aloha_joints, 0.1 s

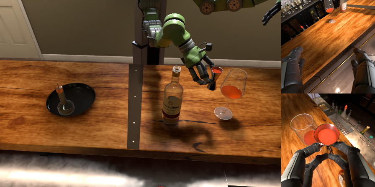R joints 33 42 49 41 72 -119 97, 702 -442 1313, 68 18 -71, 25 -97 0, 13, tips 19 -16 146, 18 14 146, -18 5 143, -18 -6 143. L joints 23 51 43 33 120 -148 68, 673 224 1345, 27 -75 -60, -95 -12 -28, 126, tips 18 74 147, 18 -74 147, -18 -74 147, -18 74 147. Torso joints 821. Camera 1018 -1071 1851, -56 48 -68, 66 75 -1
[0.395, 0.883, 0.749, 0.575, 2.093, -2.575, 1.195, 1.00, 0.018, 0.074, 0.147, 0.018, -0.074, 0.147, -0.018, -0.074, 0.147, -0.018, 0.074, 0.147, 0.574, 0.727, 0.852, 0.718, 1.256, -2.079, 1.689, 0.11, 0.019, -0.016, 0.146, 0.018, 0.014, 0.146, -0.018, 0.005, 0.143, -0.018, -0.006, 0.143, 0.821]

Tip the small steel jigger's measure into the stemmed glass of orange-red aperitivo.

[0.395, 0.882, 0.751, 0.573, 2.095, -2.578, 1.197, 1.00, 0.018, 0.074, 0.147, 0.018, -0.074, 0.147, -0.018, -0.074, 0.147, -0.018, 0.074, 0.147, 0.591, 0.898, 0.754, 0.598, 1.322, -2.081, 1.590, 0.00, 0.019, 0.002, 0.138, 0.018, -0.010, 0.135, -0.018, -0.009, 0.135, -0.018, 0.009, 0.136, 0.821]
